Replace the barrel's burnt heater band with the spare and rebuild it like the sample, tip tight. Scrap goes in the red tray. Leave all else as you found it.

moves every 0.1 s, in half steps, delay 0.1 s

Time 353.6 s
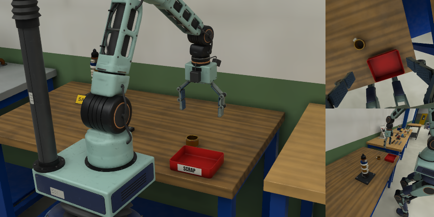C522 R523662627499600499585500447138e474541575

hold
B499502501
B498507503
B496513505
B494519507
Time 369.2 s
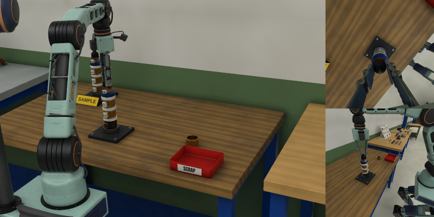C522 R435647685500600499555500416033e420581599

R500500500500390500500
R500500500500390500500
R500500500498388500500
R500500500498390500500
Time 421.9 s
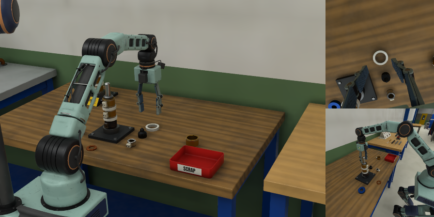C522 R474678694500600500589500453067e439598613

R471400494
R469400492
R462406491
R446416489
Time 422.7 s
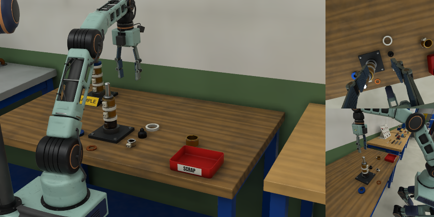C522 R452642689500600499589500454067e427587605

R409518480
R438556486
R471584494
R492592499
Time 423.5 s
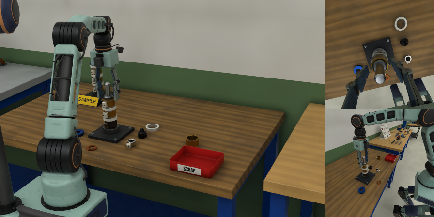C522 R435665685500600499589499453067e422583600

R500506500
hold
R500500500500500500477
R500500500
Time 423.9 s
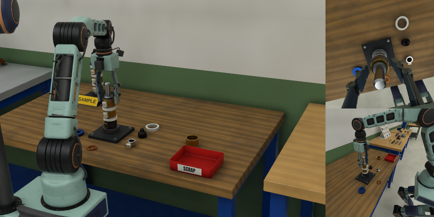C522 R435666685500600499589500453067e422583600

hold
hold
hold
hold
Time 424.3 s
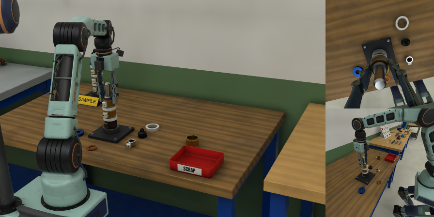C522 R435666685500600499589500453049e422583600

R500500500500500500493
hold
hold
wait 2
R500476500
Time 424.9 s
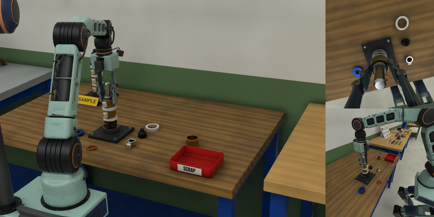C522 R435666685500600499589500453049e422583600

R500450500
R500422500
R500410500
R500400498
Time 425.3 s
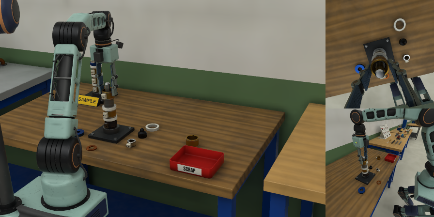C522 R435653685500600499589500454049e422582599

R494408497
R468440488
R441470480
R417490471
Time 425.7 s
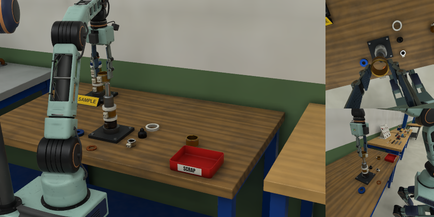C522 R428638683500600499589500453049e419581597

R407504468
R407522466
R413536467
R422554472
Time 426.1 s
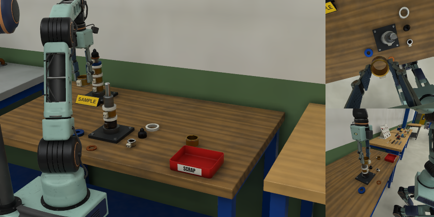C522 R409643676501600499588499453049e413576588

R432570477
R447584483
R460590485500500502500
R468594488
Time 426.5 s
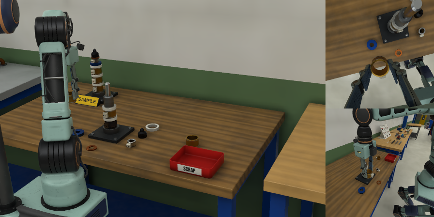C522 R396660672500600499589499453049e411575586

R472594490
R473594492
R473596492
R481592492
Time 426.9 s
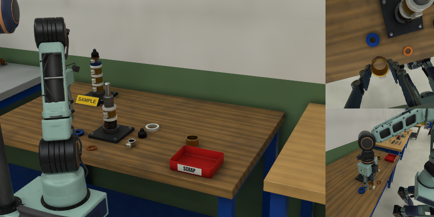C522 R390681669500600499588499453049e409577591

R489586495
R496566499
R498546500
R500528500
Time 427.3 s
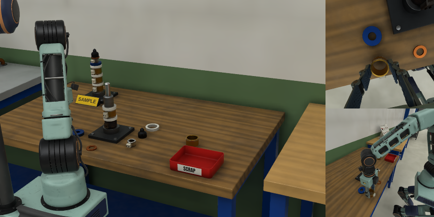C522 R389697669500600499589500453049e407581597

R500518500
hold
hold
R500500500
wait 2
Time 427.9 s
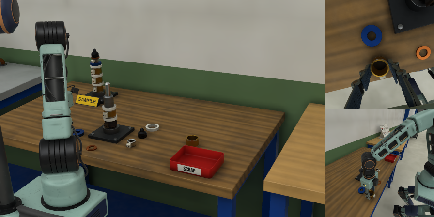C522 R389698669500600499588500453049e407581597

hold
R500500500500500500516
hold
hold
hold
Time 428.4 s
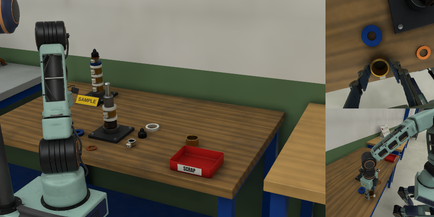C522 R389698669500600499588500453065e407581597

hold
R500480500
R502456500
R506424501
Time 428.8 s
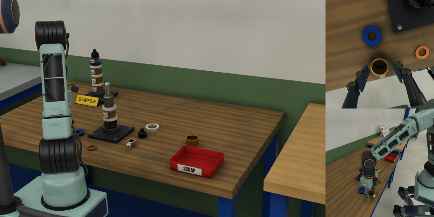C522 R389694669500600499588500453065e408580595

R512404502500500500510
R521394507
R528392510
R534394512
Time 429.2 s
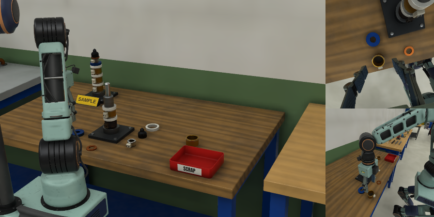C522 R393672670500600500589500453075e410576588

R536396511
R542400514
R555408521
R572426527
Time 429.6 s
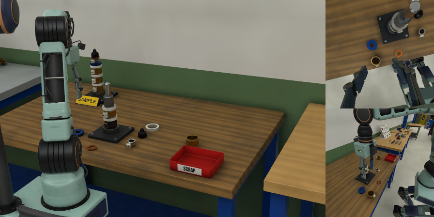C522 R402650674500600500589500454075e412575586

R587446533
R600468535
R604488537
R600514535
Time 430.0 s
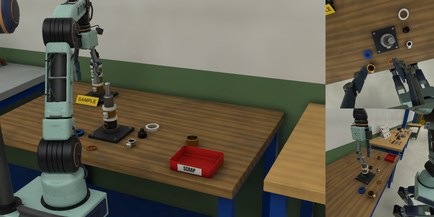C522 R423641681499600499589500454075e418579594

R583542531
R553574521
R521598509
R502600502
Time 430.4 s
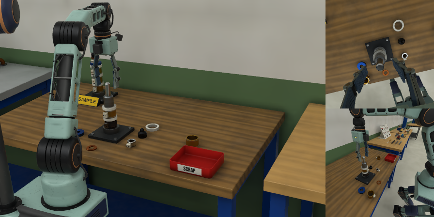C522 R435656685499600499589500454075e422582599

R500590500
R500568500
R500546498
R498524500
